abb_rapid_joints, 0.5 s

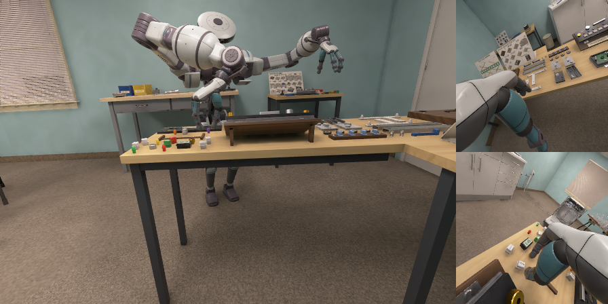R joints 146 28 -125 86 -95 98 -39, 843 -250 832, 0 -4 -100, 1 -100 4, 14, tips 22 34 153, 23 82 155, 9 54 93. L joints 107 110 -54 121 95 -66 16, 521 572 1019, 0 0 -100, -100 0 0, 119, tips 22 14 152, 30 -130 154, 6 -130 154. Torso joints 270. Base. Camera 1595 -401 969, -91 27 -31, 30 95 -5
T_ROB_R: MoveAbsJ [146.3,28.0,-124.5,85.6,-95.1,98.0,-39.0], vmax, fine, tool0;
T_ROB_R: g_MoveTo 14.2;
T_ROB_R: Set_thumb [21.5,33.7,153.0];
T_ROB_R: Set_index [23.0,82.3,154.9];
T_ROB_R: Set_middle [9.0,54.4,92.8];
T_ROB_L: MoveAbsJ [107.4,110.0,-53.9,121.3,95.3,-66.0,16.1], vmax, fine, tool0;
T_ROB_L: g_MoveTo 119.0;
T_ROB_L: Set_thumb [21.5,13.6,151.9];
T_ROB_L: Set_index [29.9,-129.6,153.6];
T_ROB_L: Set_middle [5.8,-130.1,154.5];
Set_torso [270.3];
Set_base [0.0,0.0,0.0];

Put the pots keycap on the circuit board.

T_ROB_R: MoveAbsJ [145.8,27.8,-124.7,85.6,-95.6,97.7,-38.4], vmax, fine, tool0;
T_ROB_R: g_MoveTo 14.1;
T_ROB_R: Set_thumb [21.8,33.2,153.5];
T_ROB_R: Set_index [23.3,82.1,154.8];
T_ROB_R: Set_middle [8.9,54.4,92.9];
Set_base [0.0,0.2,0.0];
